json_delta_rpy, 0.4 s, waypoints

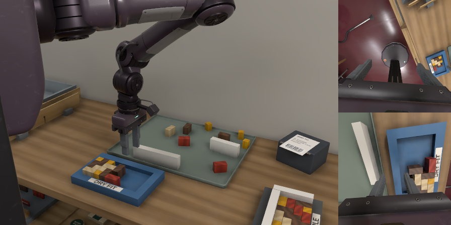R 237 -416 943, 0 0 -100, -49 87 0, 44. L 372 43 1257, 0 0 -100, 0 -100 0, 110. Base. Camera -606 -36 1470, 78 -48 -41, -52 -86 1

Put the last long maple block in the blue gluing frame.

{"right": {"position": {"x": 79.4, "y": -136.0, "z": -0.4}, "rotation": {"roll": 0.0, "pitch": 0.1, "yaw": -4.7}}, "left": {"position": {"x": 1.6, "y": -1.1, "z": -0.2}}}
